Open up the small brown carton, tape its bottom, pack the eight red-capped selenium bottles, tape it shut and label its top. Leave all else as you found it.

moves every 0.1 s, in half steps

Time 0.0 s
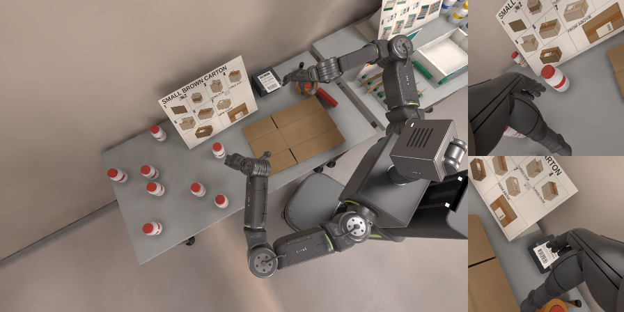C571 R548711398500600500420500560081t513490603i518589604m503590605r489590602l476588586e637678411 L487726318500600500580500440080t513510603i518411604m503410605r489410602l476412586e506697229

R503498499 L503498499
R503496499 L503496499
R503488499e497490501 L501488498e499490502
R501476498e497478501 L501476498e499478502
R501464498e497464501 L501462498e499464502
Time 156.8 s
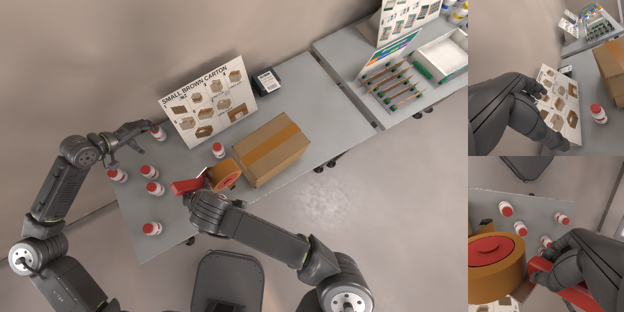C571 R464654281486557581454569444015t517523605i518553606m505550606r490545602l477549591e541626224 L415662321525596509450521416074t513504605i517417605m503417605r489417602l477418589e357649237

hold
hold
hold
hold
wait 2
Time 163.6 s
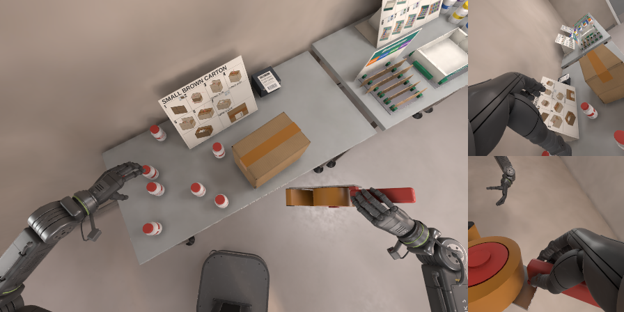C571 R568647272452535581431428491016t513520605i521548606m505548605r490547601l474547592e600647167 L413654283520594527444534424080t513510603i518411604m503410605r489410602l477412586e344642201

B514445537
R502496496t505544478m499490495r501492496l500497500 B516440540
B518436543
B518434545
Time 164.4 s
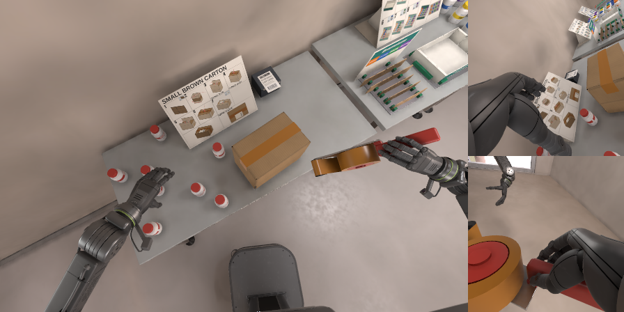C571 R591647304434535567436427475016t515520605i522549606m504548605r490547601l474546592e645647210 L438654279513594531464534413080t513510603i518411604m503410605r489410602l477412586e388643182

Rl501499500 B512452533
B510461527
B508470520
Rt503544478i494481491r501492496l501498499 B505480513
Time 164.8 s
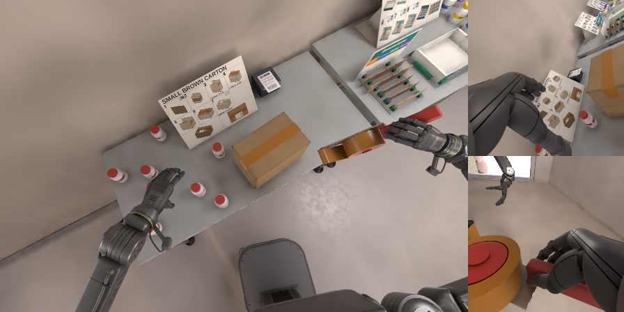C571 R596647316429535562438427470016t515520605i523548606m504548605r490547601l475546592e658647227 L445654279510594532471534411080t513510603i518411604m503410605r489410602l477412586e404643178

B502490507
B503495503
B507492502
B513485504
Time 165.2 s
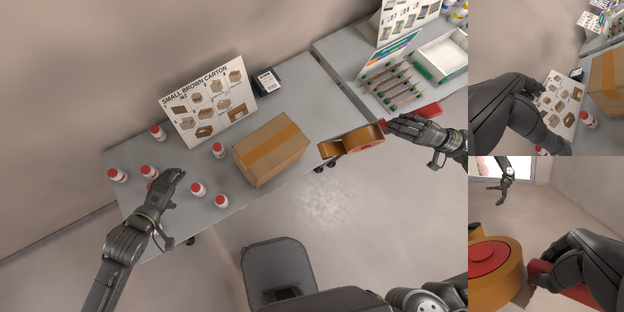C571 R596646319428535561438428468016t515521605i517550606m504548605r489546600l475545592e660647231 L446654279510594533472534410080t513510603i518411604m503410605r489410602l477412586e407643179

B520477506
B526470508
Rt501543478i499479490l500499500 B531464510
B535459512
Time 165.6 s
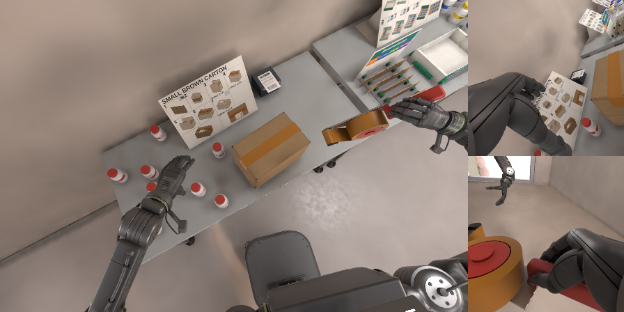C571 R603647333427535559439428467016t515521605i517550606m504548605r489546600l475545592e668647246 L453654290509594533474534410080t513510603i518411604m503410605r489410602l477412586e416642189

B539455514
B543451515
B546448515
B547445515
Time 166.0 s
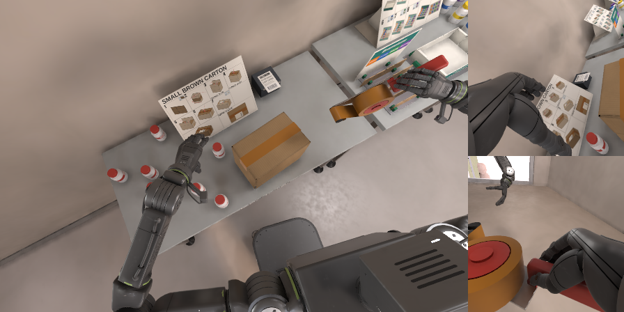C571 R611647356425535556440428465016t515521605i518549606m504548605r489546600l474545592e680647272 L464654307508594533478534409080t513510603i518411604m503410605r489410602l477412586e431643205

B548444516
B549444517
B548445516
B546446515
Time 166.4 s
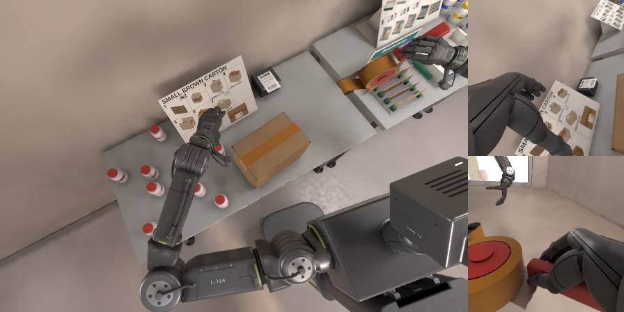C571 R622647385422535552442428462016t515521605i518549606m504548605r489546600l474545592e694647303 L476654329506594533482534408080t513510603i518411604m503410605r489410602l477412586e448643224

B544449515
B542452514
B538456513
Rt500543479 B533461511
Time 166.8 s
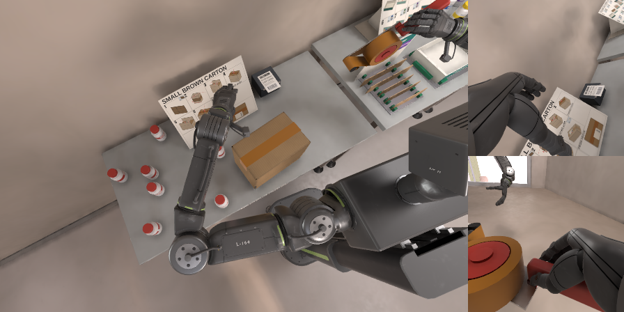C571 R628647407420535550444428460016t515521605i518549606m504548605r489546600l474545592e705647331 L485654346505594533485534407080t513510603i518411604m503410605r489410602l477412586e462643242

B528467510
B523474508
B517480506
B511487503
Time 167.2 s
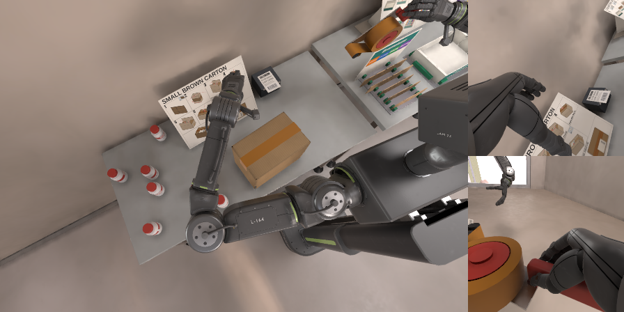C571 R632647423419535547445427459016t514520605i518549606m504548605r489546600l474545592e710647346 L491654358504594533488534407080t513510603i518411604m503410605r489410602l477412586e470643252

hold
hold
Rr501494497
hold
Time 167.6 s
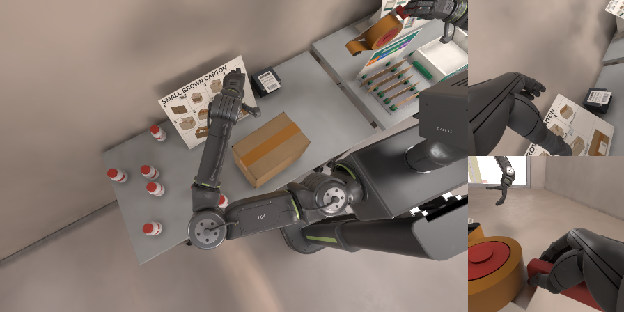C571 R633647425419535547445428458016t514521605i518549606m504548605r489546600l474545592e711647348 L492654360504594534488534407080t513510603i518411604m503410605r489410602l477412586e471643253

hold
L501500503
hold
hold
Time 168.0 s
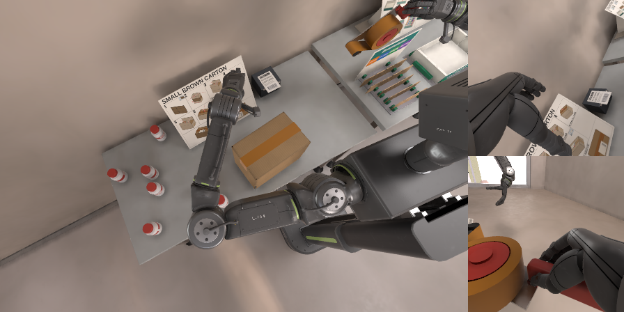C571 R633647425419535547445428459016t514521605i518549606m504548605r490546601l474545592e711647349 L492654360504594533488534407080t513510603i518411604m503410605r489410602l477412586e471643253

hold
hold
hold
hold
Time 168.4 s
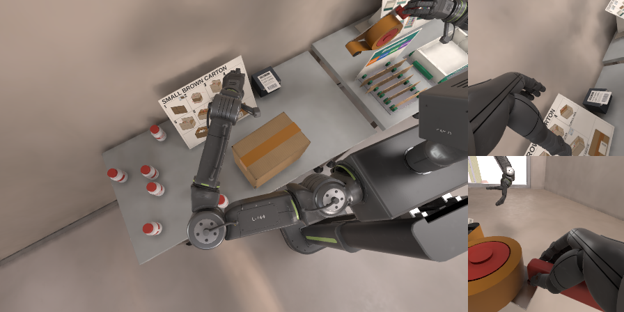C571 R633647425419535547445428458016t514521605i518549606m504548605r490546601l474545592e711647349 L491654360504594534488534407080t513510603i518411604m503410605r489410602l477412586e471643253

hold
hold
Rt500543478
hold
hold
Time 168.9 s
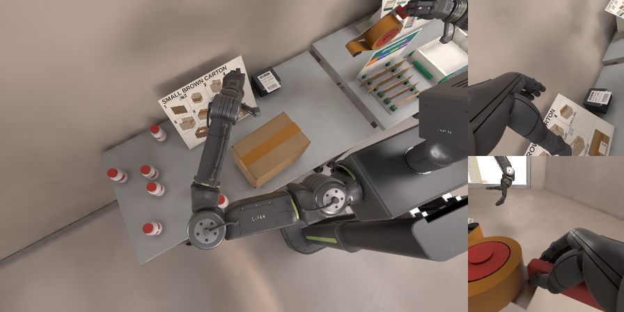C571 R633647425419535547445428458016t514521605i518549606m504548605r490547601l474545592e711647349 L492654360504594534488534407080t513510603i518411604m503410605r489410602l477412586e471643253

hold
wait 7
Rt500543478r501494498
hold
hold
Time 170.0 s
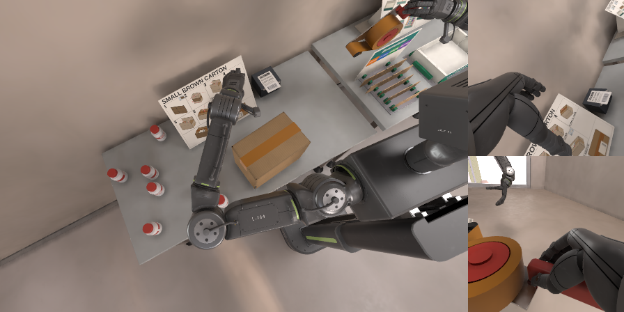C571 R633647425419535547445428458016t513521605i518549606m504548605r490547601l474546592e711647349 L492654360504594534488534407080t513510603i518411604m503410605r489410602l477412586e471643253

hold
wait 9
Ri499480491l502497499
hold
hold
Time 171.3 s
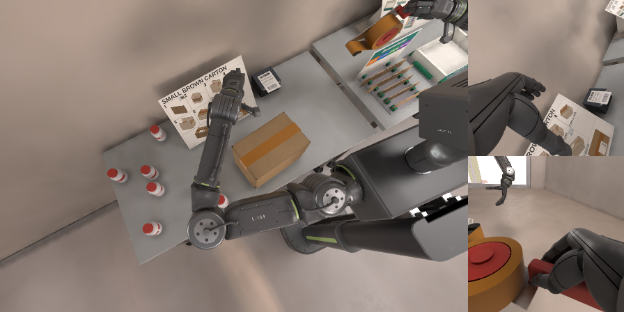C571 R633647425419535547445428458016t513521605i514549606m503548605r490547601l473545592e711647349 L492654360504594534488534407080t513510603i518411604m503410605r489410602l477412586e471643253

hold
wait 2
R494500499
R481506506496502498500
R461516513492504498500
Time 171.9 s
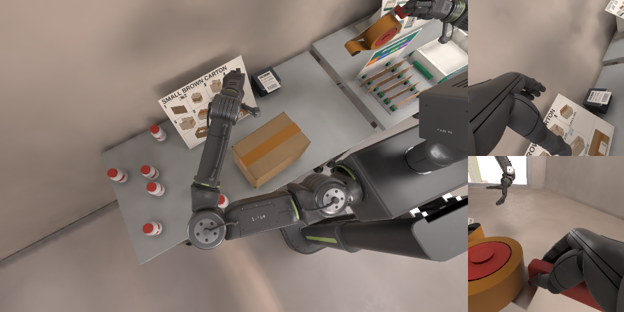C571 R632647425419535547445428459016t513521605i514549606m503548605r490547601l473545592e710647349 L492654360504594534488534407080t513510603i518411604m503410605r489410602l477412586e471643253

R437526523489506496500t500543478l501498499
R413538530483508493500
R394550536478512490500e458528561 Le499498502
R375562537472516489500e450536566
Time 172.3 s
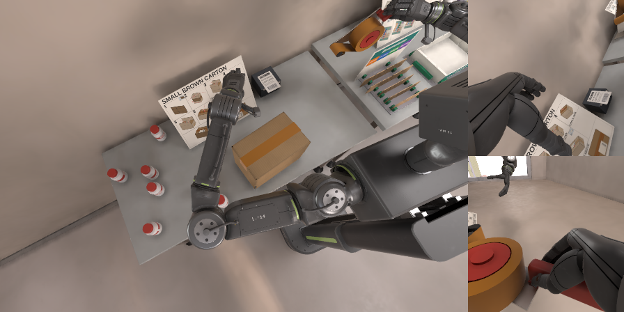C571 R619654431423543547440427468016t512521605i514549606m503548605r490547601l473545592e706649356 L491654360504594534488534407080t513510603i518411604m503410605r489410602l477412586e471643253

R363572534464522487500e437544573
R357576529458526486500e434538571
R362572523453530486500
R379562514454530488500
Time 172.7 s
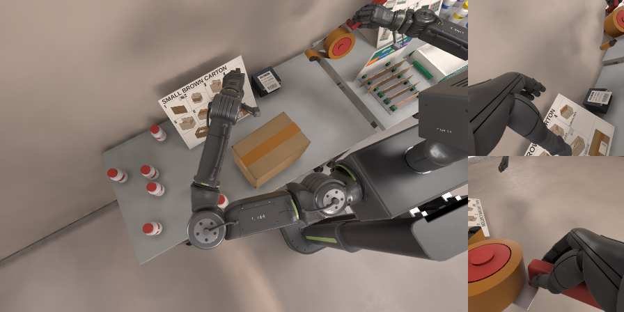C571 R600666436431557545432427489016t512521605i514549606m503548605r490547601l473545592e697655367 L491654360504594534488534407080t513510603i518411604m503410605r489410602l477412586e471642253

R398548508457530490500
R416540504460530494500
R426538503457532495500
R433538502455536496500e440432543
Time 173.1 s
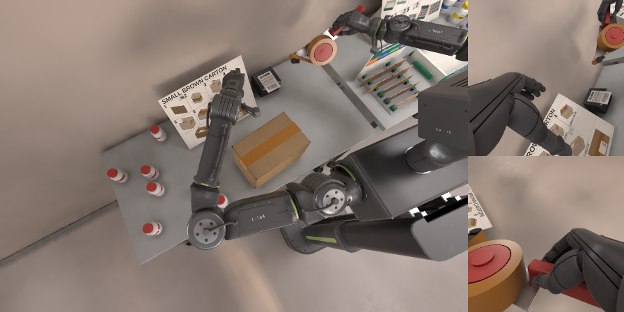C571 R584675438441571539430431520016t512521605i514549606m503548605r490547601l473545591e688650375 L491654360504594534488534407080t513510603i518411604m503410605r489410602l477412586e471642253

R437540502449542497500e439458540
R441548504441550500500e438500539
R447558501436558501500l500499500e440550531
R455562496434560505500e441592525
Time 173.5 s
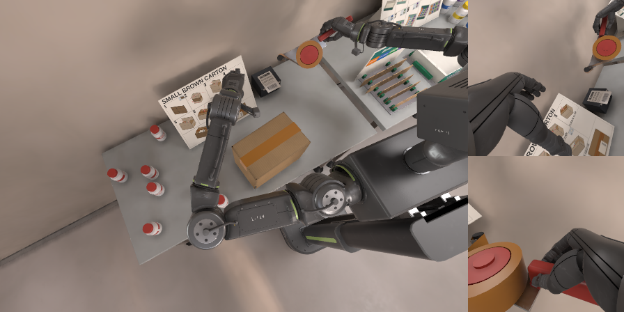C571 R576681439448579532439439551016t512521605i514550606m503548605r490547601l473545592e679647381 L491654360504594534488534407080t513510603i518411604m503410605r489410602l477412586e471643253

R467560493437562511500e445618513
R481558494440564518500e446642498
R494558494446568523500e445652484
R505562496452570526500e440662467
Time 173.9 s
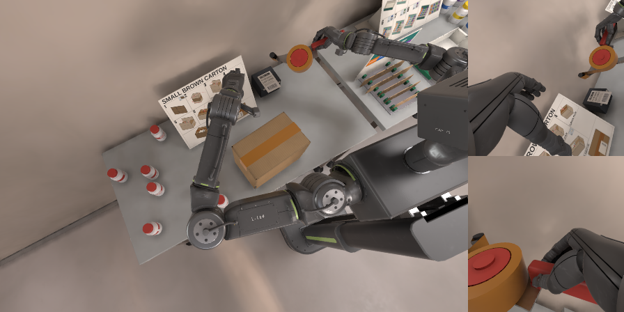C571 R571690438452585522464458583016t511521605i514550606m503549605r490547601l472545592e671666382 L491654360504594534488534407080t513510603i518411604m503410605r489410602l477412586e471642253

R516566495457574529500i503479490e436666449
R526572494462576532500e431670430
R537580491468578533500e426668410
R549588486472580535500i501480491e425660391
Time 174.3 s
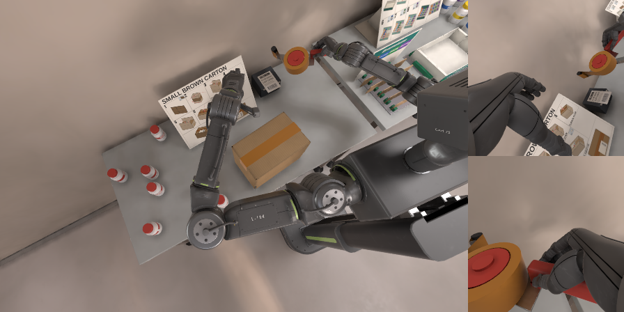C571 R573702438447581525509476597016t511521605i516549606m503549605r490547601l472545592e662691374 L491654360504594534488534407080t513510603i518411604m503410605r489410602l477412586e471642253

R561596481477582533500e427646376
R570602472482582533500e432626365
R575604463485578531500e442606364
R576602457491574529500e454584368
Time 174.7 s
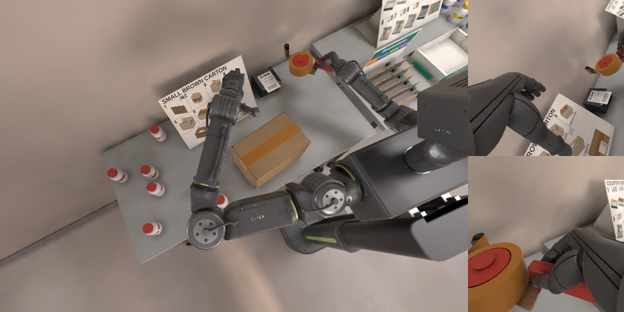C571 R582717434447575539550491586016t511521605i514550606m503549605r490547601l472545592e652711355 L491654360504594534488534407080t513510603i518411604m503410605r489410602l477412586e471642253

R572594452494566524500e466566379
R565582451498558520500e476548394
R557568454500548516500e482534413
R544552460502536513500
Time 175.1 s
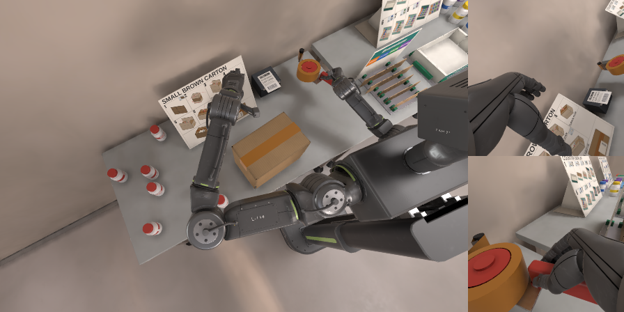C571 R591728428452572551571498570016t511521605i514550606m503549605r490547601l472545592e647720339 L491654360504594534488534407080t513510603i518411604m503410605r489410602l477412586e471642253

R531536472501526510500t503542479i502479491r501494498l503498499
R519520481
hold
Rt504543479i499481492l503498499
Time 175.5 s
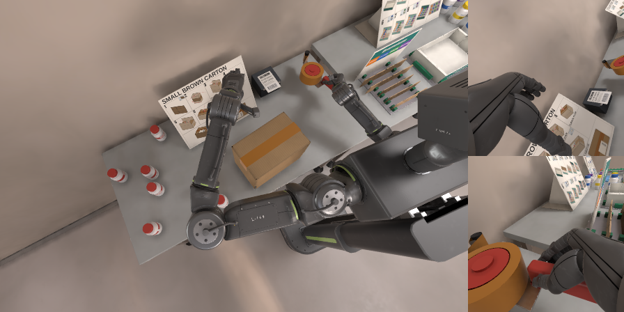C571 R595733425456570556579500562016t511521605i518549606m503549605r490547601l473545592e647722333 L491654360504594534488534407080t513510603i518411604m503410605r489410602l477412586e471642253

hold
hold
hold
R503496499m500490496l503496499
R504496500
